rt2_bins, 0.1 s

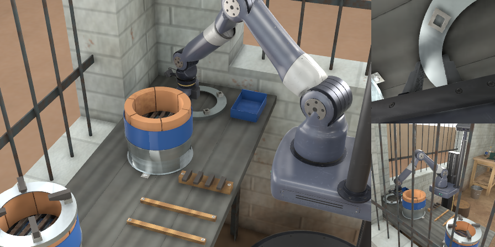R 546 -184 14, 0 0 -100, -7 -100 0, 35. Base. Camera -24 1280 1073, 30 -76 -57, -93 -35 -2

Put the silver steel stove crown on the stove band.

0 128 128 134 128 128 128 254 128 128 128
